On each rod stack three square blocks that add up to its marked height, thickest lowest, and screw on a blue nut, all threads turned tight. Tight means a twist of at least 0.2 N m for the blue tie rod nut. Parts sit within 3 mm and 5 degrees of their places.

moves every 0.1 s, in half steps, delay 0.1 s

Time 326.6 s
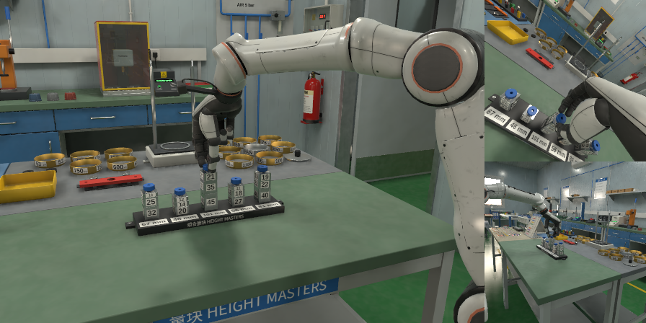C516 R479571494500600502463498593026t521542677i533588678m509590678r486557594l470555585e570507393

hold
hold
R504498498500476500500
R504498498500450500500
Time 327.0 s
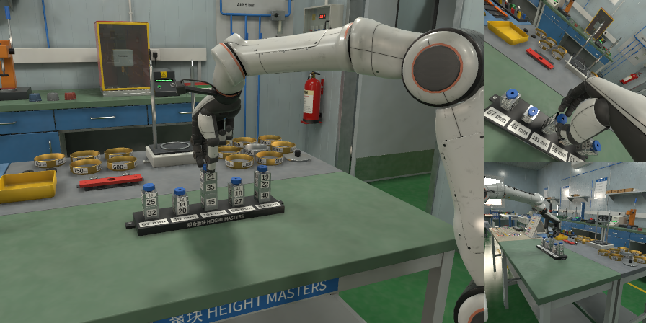C516 R479571494500600502457499590026t521543677i534590678m509590678r486557594l470555585e571507393

R504496502500442502500
R502496502500442502500
R502496500500442502500
R504496500500444502500
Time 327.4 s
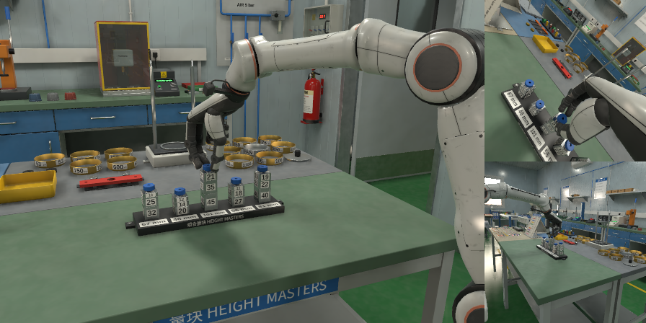C516 R479571494501600502426499567026t521543677i534590678m509590678r486557594l470555585e573507395

R504496500500442504500
R502498500500452504500t500505500i500496500m500495500
R502500500498476502500
Rt499500500m500495500
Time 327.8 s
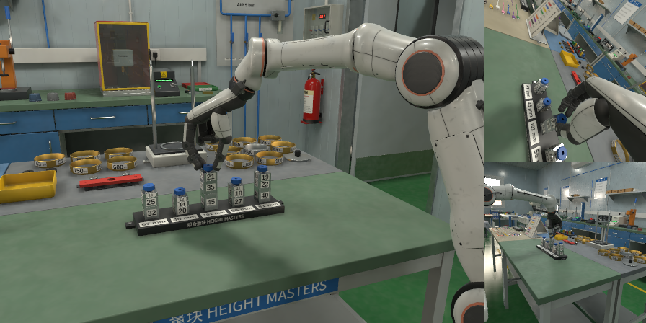C516 R479571494500600503406499535022t522544677i534587678m509587678r486557594l470555585e572509402

R502500500498504502500i500496500m500495500
R502500500500510502500t500499500m500501500
R502498498500514500500i500496501m500501500
R502498498500520500500t501507499i499499500m500496499
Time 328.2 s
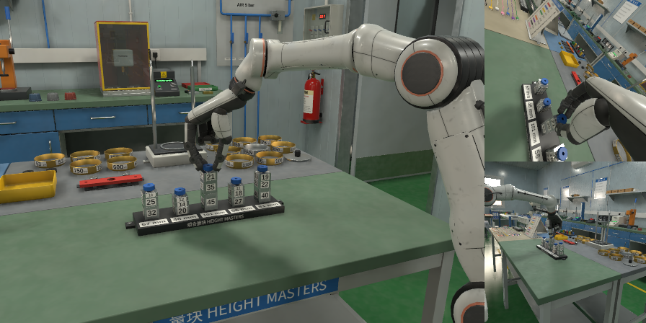C516 R479572494499600502408498539021t521542677i534584678m509586678r486557594l470555585e572509402

R502498498500528500500t502522494i498492497m499488496r500500497l500501497
R502498498500538500500t503535487i497485493m499483492r500500496l501500496
R502498498500548500500t505539484i497482492m499481490r500500496l501501496
R502498498502552500500m499480490r500500496l501501496
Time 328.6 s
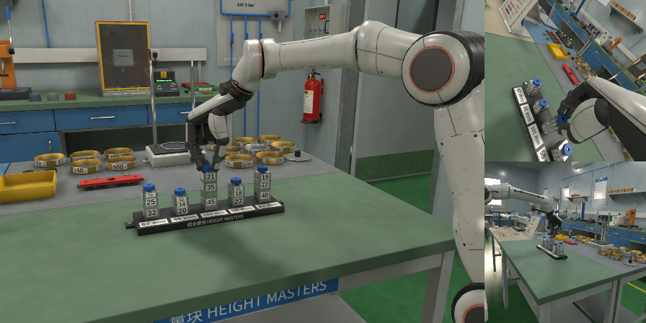C516 R479572494499600501424499564015t518546676i534582677m509584678r486557590l470556581e573507396

R502498500502554500500t508538485i496484494m498479490r500500496
R502498500502556500500m498478490r500501496l500501497
R504498500500556498500t511538485r500501496l500501497
R504498500500556498500
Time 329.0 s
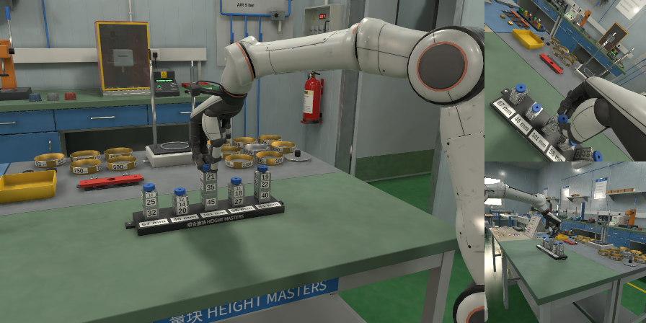C516 R479572494498600501456498590015t516547676i534581677m509585678r486558585l470558577e572507393

R504498500500556498500t512538485r499501496l500501497
R504498500500556498500
R504498500500556500500t513538485r499501497l500501497
R502498498500556500500
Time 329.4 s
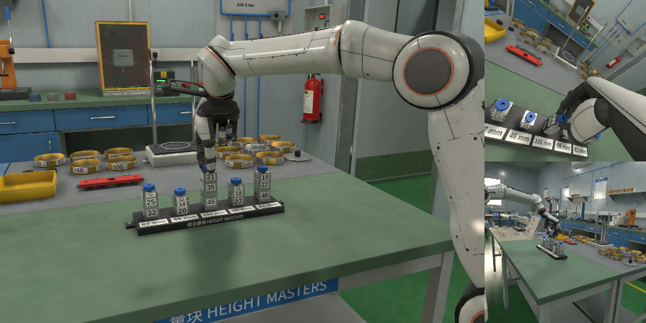C516 R479572494498600502491498600014t515547676i534581677m509584678r486558581l469559574e568508394

R502498498500556498500t515538485r500502498
R502498500498554498500
R502498498498550498500
R502498498498540498500t517538485r500501499
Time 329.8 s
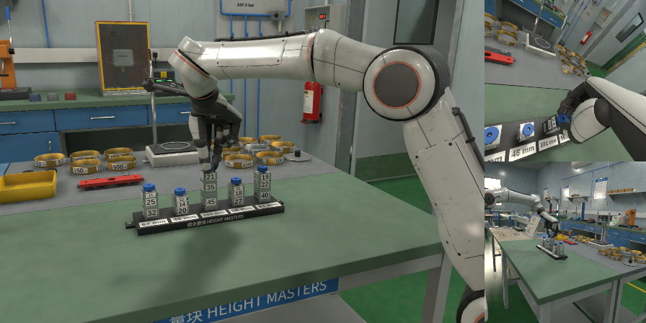C516 R479572494499600503535498594014t515547676i534581677m509584678r486560580l469559572e556514399

hold
R504498498498506500500
Rt518538484i496483493m498478489
hold
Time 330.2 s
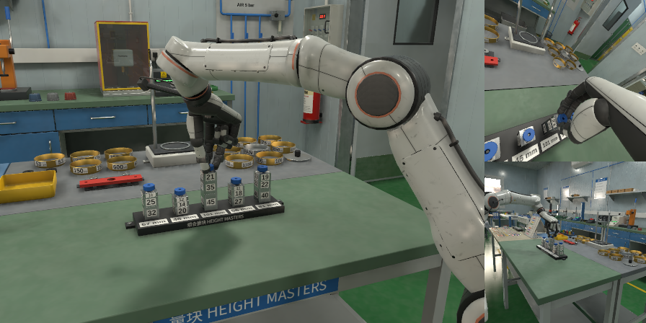C516 R479572494499600503543498590014t515547676i534582677m508584678r486561579l469559572e553516400

Rt511522494i497491497m500488495
Rt500502500i499499500m501500500
Rt499499500i500501500m502502500
Rt500499500i500501500m501502500
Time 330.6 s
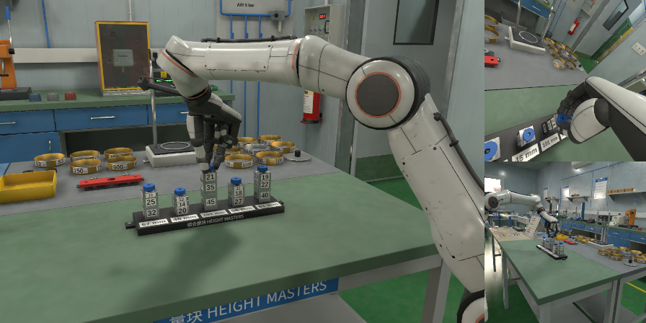C516 R479571494499600502543498590017t515546676i535583678m508584678r486561579l469559572e553516400

Rt501498500i499502500m501502500
Rt501498500m500503500
Rt503493500i499508500m500508500r500498503l500499502
Rt504495500i499509499r500497509l501497508
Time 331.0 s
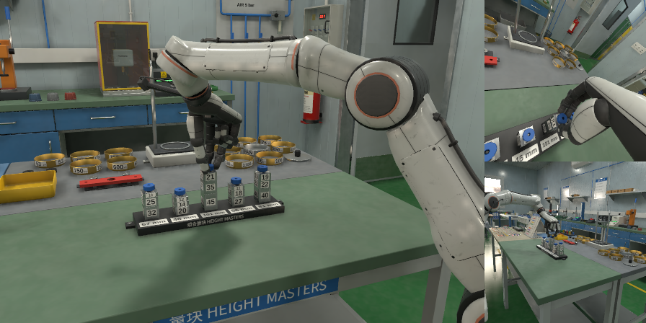C516 R479572494499600502543498590022t515543676i534586678m509588678r486561579l469559572e553516400

Rt504497500i500507500r500499507l500499506
Rt503500500i500502500m500501499r500499504l500499503
R502494498t502499501i500501501m500502500r500500503l501498504
R502484498500498500500t502499500
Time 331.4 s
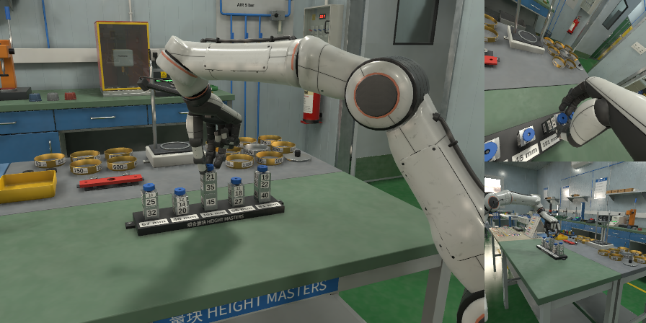C516 R479572494499600502544499590034t520539676i534594678m509594678r486558587l469557579e553517400

R504468496500494500500t501499500i500501500m500501500r500500503l501499505
R507450490500490500500r500500503
R509440481500484500500r500500503
R512442471500476500500r500500503
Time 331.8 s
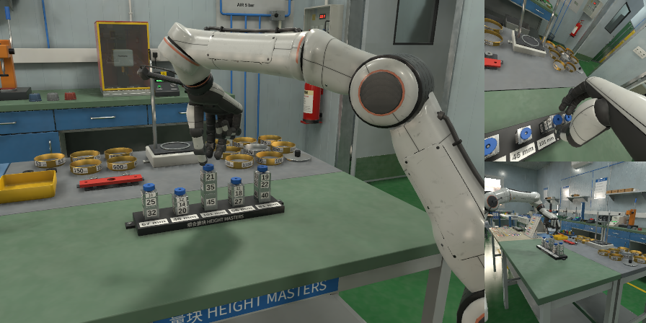C516 R480562492499600502537498593036t521538676i534595678m509595678r486558592l470555584e555514398

R516454467500470500500r500499502
R517472465498468500500
R517488463498468500500t500495500i500505500m500505500
R517494461498466502500t500493500i500507500m500507500
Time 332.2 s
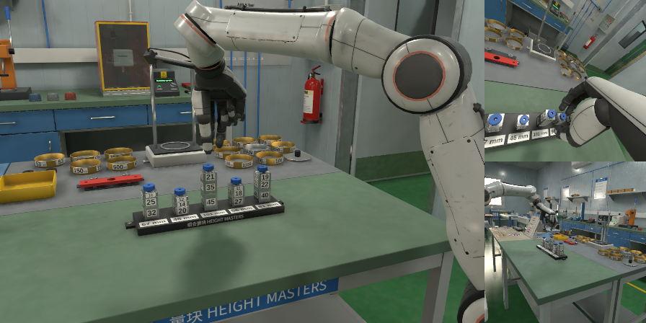C516 R482556485500600501513499599038t521537676i534596678m509596678r486557594l470555584e566508391

R519496461500466502500
R519496463500466502500
R517496463498468502500
R519496463498468500500
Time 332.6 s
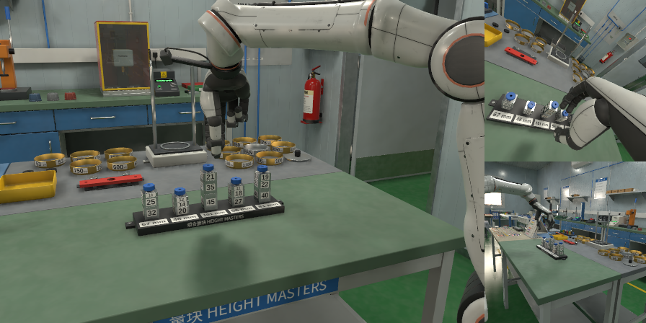C516 R486556477500600501487499599049t521531676i534602678m509602678r486557594l470555584e577503383

R519496465498468500500
R514498469498472502500
R512498477500480502500
R509498485500488500500
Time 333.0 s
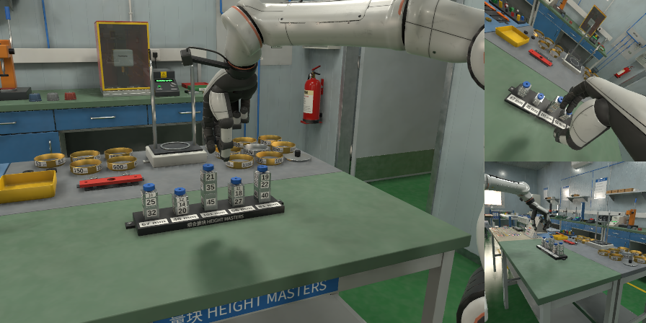C516 R488556470500600501467499594049t521531676i534602678m509602678r486557594l470555584e585502377

R507498490498492500500
hold
hold
hold
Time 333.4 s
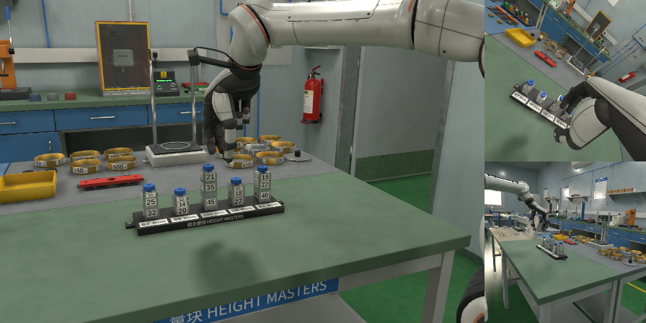C516 R489556469500600500463500593049t521531676i534602678m509602678r486557594l470555584e586501377

hold
hold
hold
hold
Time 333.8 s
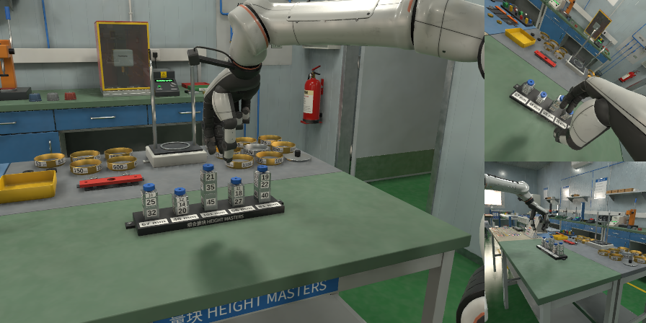C516 R489556469500600500464500593049t521531676i534602678m509602678r486557594l470555584e586501377

hold
hold
hold
hold
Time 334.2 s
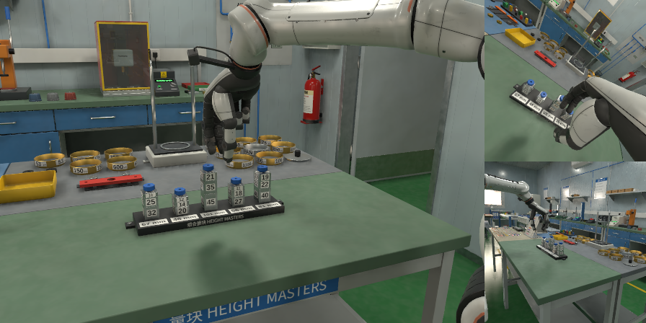C516 R489556469500600500464500593049t521531676i534602678m509602678r486557594l470555584e586501377

done
